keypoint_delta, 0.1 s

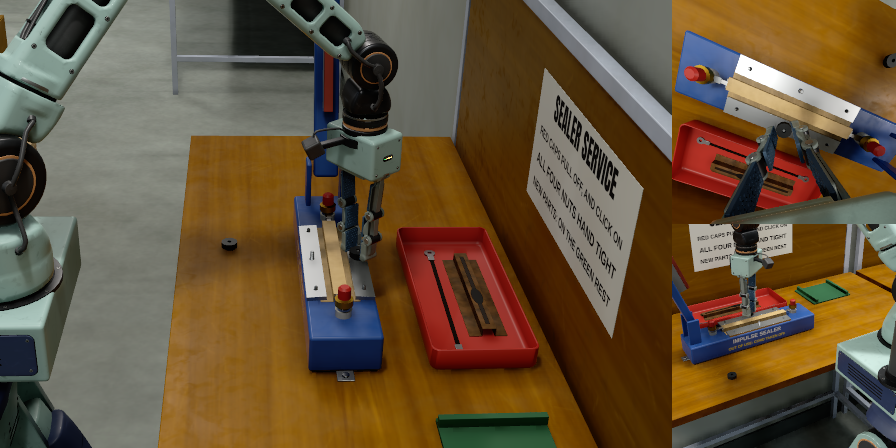R 64 709 1275, 1 100 0, -68 0 73, 27. Base. Camera 806, 2 47 88, 100 -4 0

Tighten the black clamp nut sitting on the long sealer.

R500500500520500506480500494 B500500500
